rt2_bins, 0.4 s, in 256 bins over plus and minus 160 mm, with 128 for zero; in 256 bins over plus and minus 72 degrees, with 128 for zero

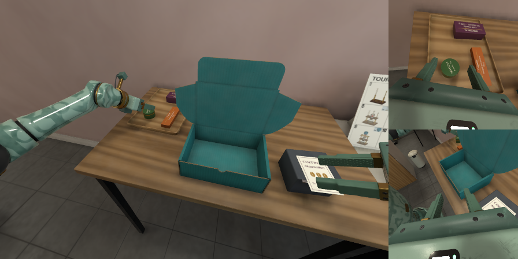R 425 -183 196, 28 78 -56, 94 -34 0, 50. L 712 371 76, 75 -21 -63, -27 -96 0, 73. Base. Head 14 42. Camera 203 20 454, 72 18 -67, 24 -97 0

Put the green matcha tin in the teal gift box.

0 128 128 128 128 128 128 139 139 127 98 128 128 128 95 128 128 128 128 128
